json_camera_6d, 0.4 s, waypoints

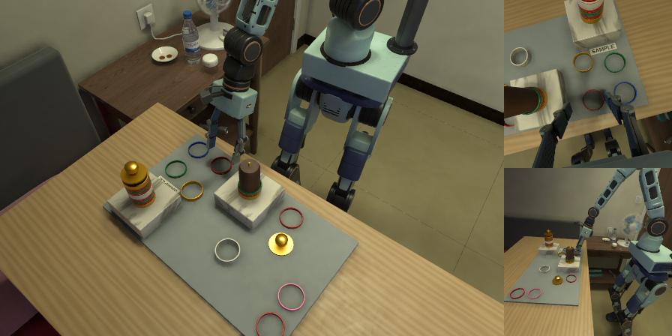R -75 -50 994, -20 79 59, -78 -49 39, 76. Base. Camera 830, 0 -63 -78
{"arm": {"position": [-0.075, -0.050, 0.994], "rotation": [-0.597, 0.377, -0.708, -0.777, -0.491, 0.394], "gripper": 0.076}, "base": [0.000, 0.000, 0.000]}

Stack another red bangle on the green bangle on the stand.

{"arm": {"position": [-0.082, -0.043, 1.007], "rotation": [-0.595, 0.374, -0.711, -0.777, -0.495, 0.389], "gripper": 0.076}, "base": [0.000, 0.000, 0.000]}
